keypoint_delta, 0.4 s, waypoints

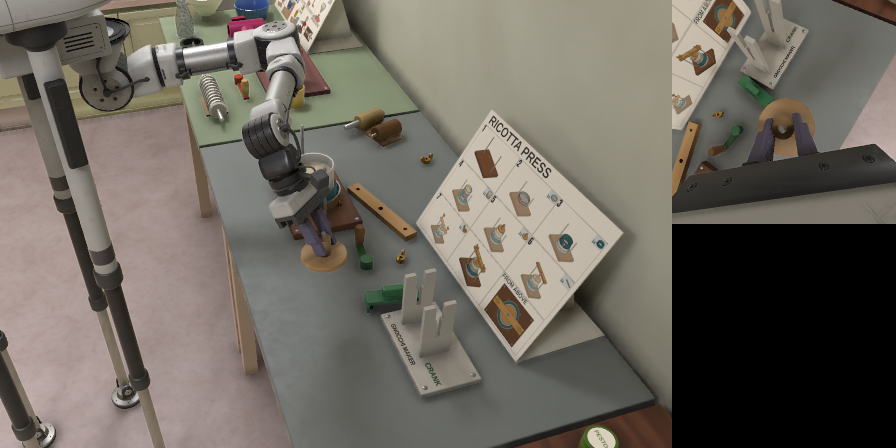R -17 823 953, 44 86 -25, -49 0 -87, 25. Base. Camera 989, 0 63 78, 100 0 0

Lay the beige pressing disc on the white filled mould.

R491470599497500503506500511 B500500500
